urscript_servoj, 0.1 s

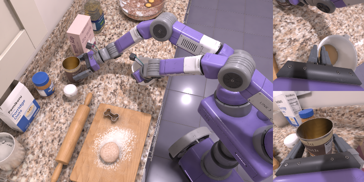R joints 57 55 5 67 108 37 34, 562 -648 56, 93 -19 -31, -20 -98 0, 94. L joints -71 80 -20 63 49 27 130, 319 -461 73, 10 -60 -79, -97 -22 4, 14. Torso joints 285. Camera 638 152 967, -26 -49 -83, -87 48 -1
servoj([0.9917, 0.9583, 0.0842, 1.1723, 1.8805, 0.6422, 0.5873]) # right
rq_move(0) # right
servoj([-1.2390, 1.3914, -0.3556, 1.1000, 0.8580, 0.4714, 2.2756]) # left
rq_move(217) # left
set_torso([0.285])

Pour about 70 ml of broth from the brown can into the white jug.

servoj([0.9915, 0.9586, 0.0839, 1.1727, 1.8802, 0.6414, 0.5874]) # right
servoj([-1.2375, 1.3907, -0.3541, 1.1003, 0.8588, 0.4726, 2.2748]) # left
rq_move(172) # left
